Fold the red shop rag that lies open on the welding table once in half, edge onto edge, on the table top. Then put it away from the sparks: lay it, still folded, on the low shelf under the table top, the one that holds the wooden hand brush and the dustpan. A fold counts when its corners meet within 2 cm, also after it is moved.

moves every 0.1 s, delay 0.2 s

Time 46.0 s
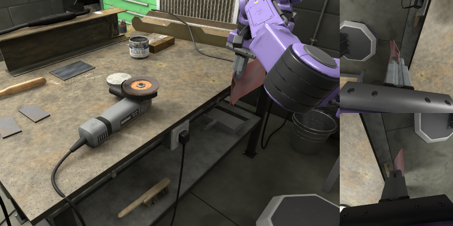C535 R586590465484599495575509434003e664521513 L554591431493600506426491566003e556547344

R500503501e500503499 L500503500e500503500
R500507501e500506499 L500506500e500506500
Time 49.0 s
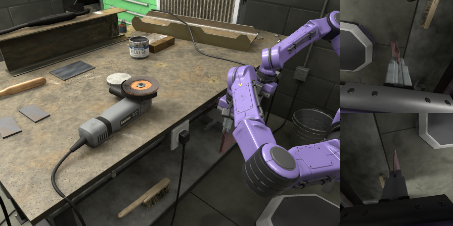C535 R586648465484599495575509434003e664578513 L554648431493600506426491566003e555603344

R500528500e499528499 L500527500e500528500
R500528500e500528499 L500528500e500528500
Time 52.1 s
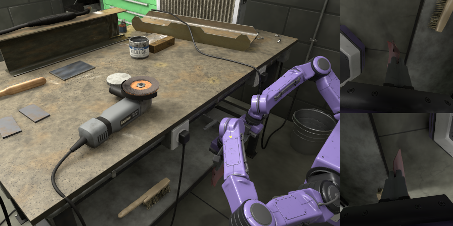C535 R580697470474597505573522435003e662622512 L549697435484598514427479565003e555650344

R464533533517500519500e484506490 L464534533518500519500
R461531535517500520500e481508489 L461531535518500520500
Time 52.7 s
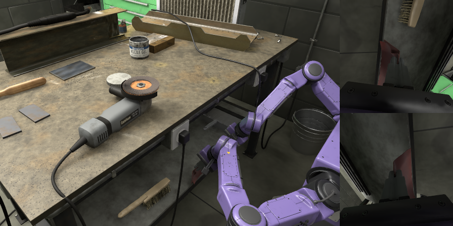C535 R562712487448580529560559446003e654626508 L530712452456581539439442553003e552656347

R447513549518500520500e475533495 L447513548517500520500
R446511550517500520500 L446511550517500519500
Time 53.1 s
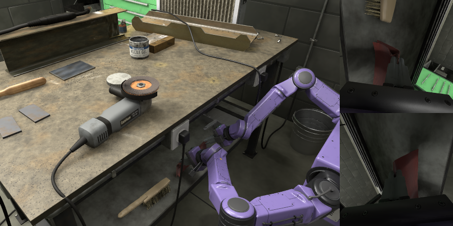C535 R545717501433561542546579459003e646636506 L514717466441562552453422541003e548660357

R463514535512500513500 L463514533512501513500
R481519518507500507500 L481520517506501507500e498520518
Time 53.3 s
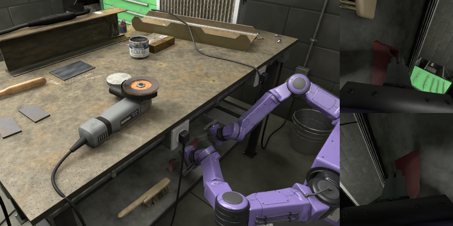C535 R536718509427550546538586466003e642642505 L505719474435551557461414534003e547662364

R500523501501500501500 L500523500501500501500
R512524491497500496500 L512525489497500496500
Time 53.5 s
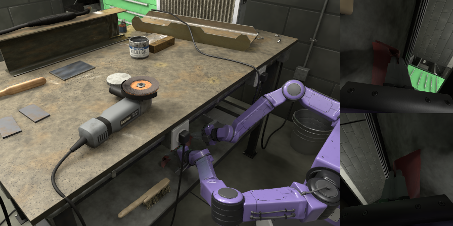C535 R532721513425544549534589471003e640648504 L501721478433545559466411530003e546665368

R519525484494500494500 L519524483495500494500
R522525481494500493500e502501505 L522525480493500493500
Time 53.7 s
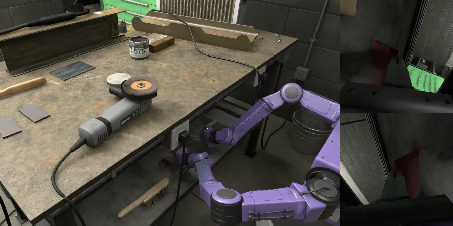C535 R533725512425545548534589470003e639650504 L502725477434546559465411530003e546667367

R524525479493500493500 L523526479493500493500
R525526479494500493500 L523526478493500493500
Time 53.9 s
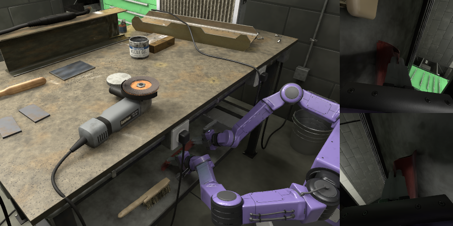C535 R537730508427551546539586466003e639650504 L506730473436552557461414534003e546667366

R525526479494501493500 L524526478494500493500
R524526479494501493500 L524526478494500493500
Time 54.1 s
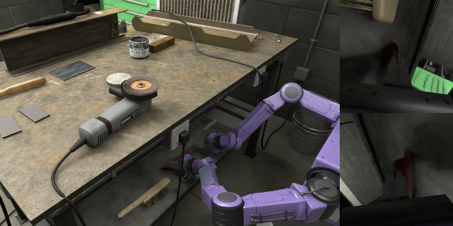C535 R540733506429554544541584464003e640650505 L509733471438555556459417537003e546667364

R523524480494501493500 L523524479494499494500e502505489
R521522481495500494500 L521522481494500495500e502506491
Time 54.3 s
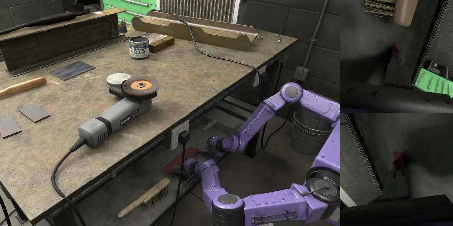C535 R544737502431558543544581461003e640650505 L513737467440559554456419539003e547668362

R515515487 L515515486496500496500
L507508492
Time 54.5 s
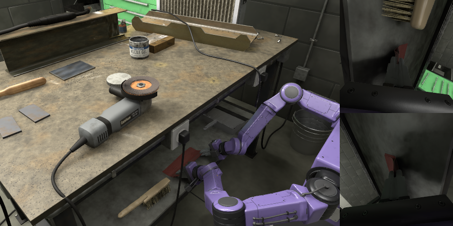C535 R548741499433562541547578459003e640650505 L517741464442563552453422541003e547669361

R504503497499500499500
hold
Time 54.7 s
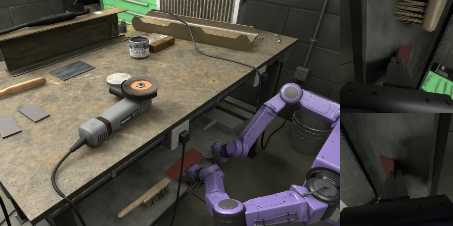C535 R549742498434563540548577458003e640651505 L518743463443564551452423543003e547669360

hold
hold
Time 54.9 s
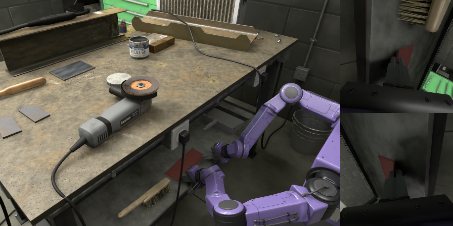C535 R550743497434563540548577458003e640651505 L518743462443565551452424543003e547669360

R500499500500500500512 L501498500500499500512
R502496498499500499530 L503495499500499500530
R507491492498500498500 L509490494498499499500
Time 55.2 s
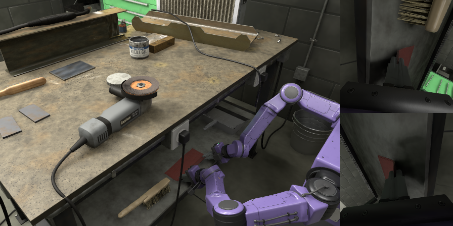C535 R550743497434563540548577458003e640651505 L518743462443565551451424543014e547669360

R515487484495500495519 L519489486496500496518
R522476478493500492500e512471503 L524477480493500492500
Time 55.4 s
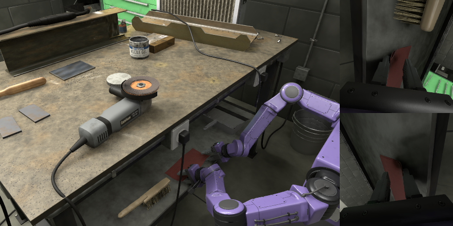C535 R550741497434564540548576457032e640649505 L519741462443564550452424543032e547669359

R528469473490500488514e518464505 L531470474490500488514
R532458471487500486500e524459507 L533458472487500485500
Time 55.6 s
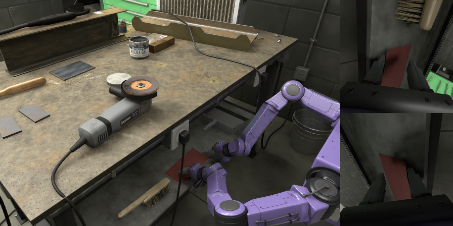C535 R553739494437567538551573455049e642645506 L522739459444568548449426545050e548667356

R533455469486500484507e526460507 L535455471486500484507
R529459472487499486500 L532459474487501485500
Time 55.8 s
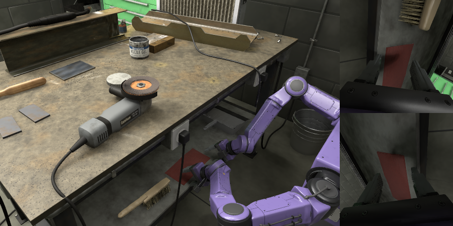C535 R559731489443576532557564449070e645639507 L528731454451576542442435550070e550663352

R524466477489499488500 L527467479489501487500
R516478485492499492500 L518479487
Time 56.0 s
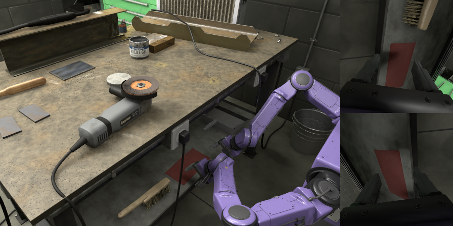C535 R563726485448581528561558446069e649633508 L532726450456581538439441553070e551660348

hold
R503495496498500498500 L505495498
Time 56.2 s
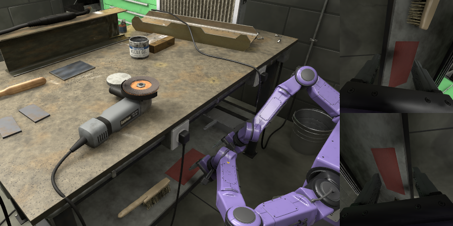C535 R567721482453585523564551443069e652630509 L536721447461586534435449556070e552659346

L502498499499500499500
hold
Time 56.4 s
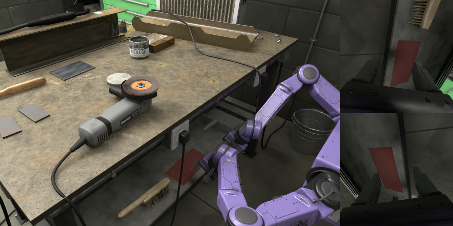C535 R567720482454586522565550443069e653630509 L537721447462586533435449557070e552658346

hold
R500500500 L500500500
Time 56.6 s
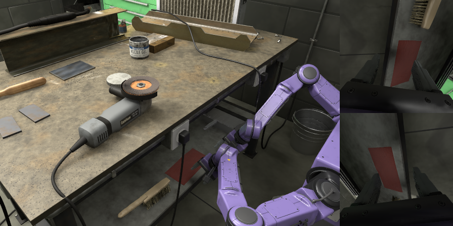C535 R567720481454586522565550443069e652630509 L537721447462586533435450557070e552658346

hold
hold
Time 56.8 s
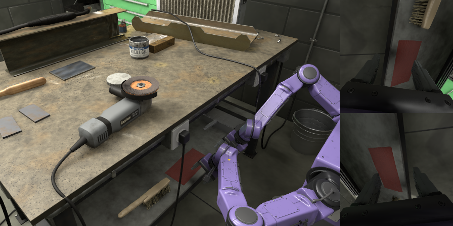C535 R567720481454586522565550443069e652630509 L537721447462587533435450557070e552658346

hold
hold
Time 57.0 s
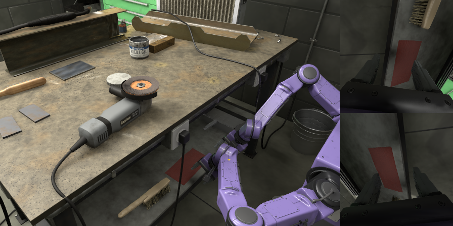C535 R567720481454586522565550443069e652630509 L537721447462587533435450557070e552658346

hold
hold
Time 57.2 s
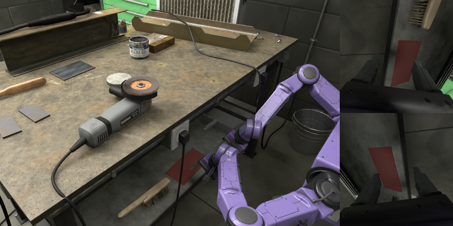C535 R567720481454586522565550443069e652630509 L537721447462587533435450557070e552658346

hold
hold
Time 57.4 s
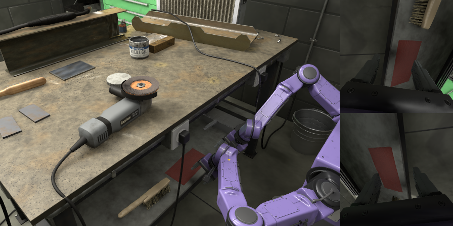C535 R567720481454586522565550443069e652630509 L537721447462587533435450557070e552658346

done
